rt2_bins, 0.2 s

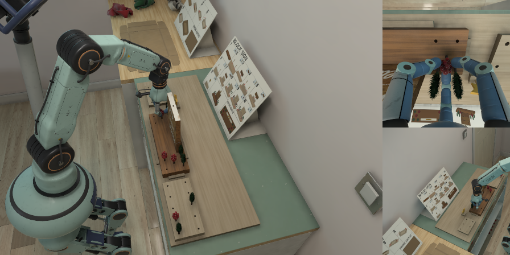R 387 220 90, 0 -2 -100, 50 86 -2, 20, tips 0 -19 146, 16 9 146, -15 8 146. Base. Camera 257 -720 1033, 18 64 -74, 97 -25 2

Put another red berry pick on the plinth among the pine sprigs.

0 128 128 128 128 128 128 203 128 124 128 131 130 128 124 130 128 128 128 128
